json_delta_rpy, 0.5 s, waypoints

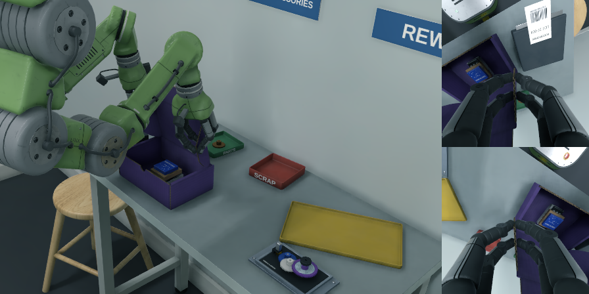R 492 -71 966, 22 2 -97, -50 86 -10, 0, tips 18 -8 147, 18 6 147, -18 7 146, -18 -6 146. L 481 161 966, 23 1 -97, 41 90 11, 0, tips 19 5 147, 18 -9 146, -18 -6 146, -18 7 146. Base. Camera -231 -930 1581, 59 64 -48, 75 -66 5

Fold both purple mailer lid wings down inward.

{"right": {"position": {"x": -16.2, "y": 13.5, "z": -10.8}, "rotation": {"roll": 7.7, "pitch": -6.2, "yaw": -20.2}, "thumb": {"thumb_x": 0.0, "thumb_y": 14.0, "thumb_z": -7.0}, "index": {"index_x": 0.0, "index_y": -19.6, "index_z": -10.5}, "middle": {"middle_x": 0.0, "middle_y": -17.4, "middle_z": -8.6}, "ring": {"ring_x": 0.0, "ring_y": 18.0, "ring_z": -9.0}}, "left": {"position": {"x": -15.6, "y": -16.1, "z": -11.4}, "rotation": {"roll": -6.9, "pitch": -6.8, "yaw": 20.3}, "thumb": {"thumb_x": -0.1, "thumb_y": -14.7, "thumb_z": -7.2}, "index": {"index_x": 0.0, "index_y": 20.3, "index_z": -9.9}, "middle": {"middle_x": 0.0, "middle_y": 18.1, "middle_z": -9.2}, "ring": {"ring_x": 0.0, "ring_y": -18.0, "ring_z": -9.2}}}
